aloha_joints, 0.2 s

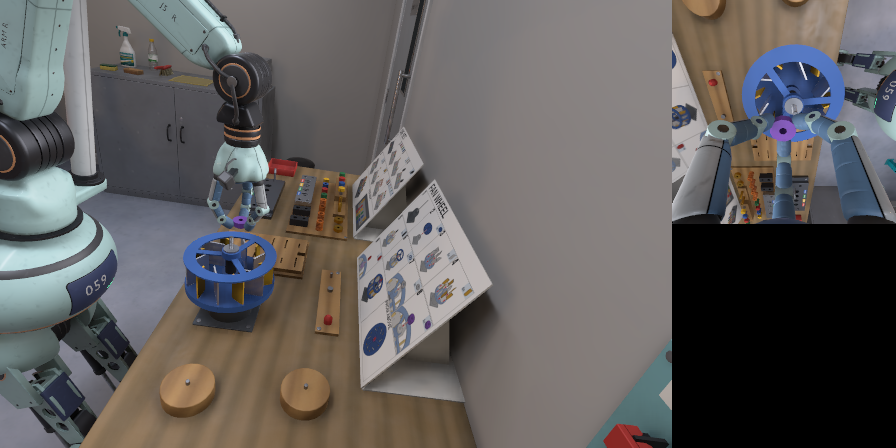R joints 1 6 114 0 53 -156, 401 -10 220, 0 0 -100, -90 43 0, 22, tips 0 -20 146, 17 9 146, -16 9 146. Torso joints 295. Base. Camera 607 -606 569, -4 88 -47, 98 12 14
[0.024, 0.111, 1.991, 0.000, 0.923, -2.723, 0.16, 0.000, -0.020, 0.146, 0.017, 0.009, 0.146, -0.016, 0.009, 0.146, 0.295, 0.000, 0.000, 0.000]

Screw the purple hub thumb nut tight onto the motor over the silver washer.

[0.037, 0.097, 2.042, 0.008, 0.894, -2.908, 0.05, 0.000, -0.006, 0.139, -0.001, -0.002, 0.136, 0.001, -0.003, 0.136, 0.295, 0.000, 0.000, 0.000]
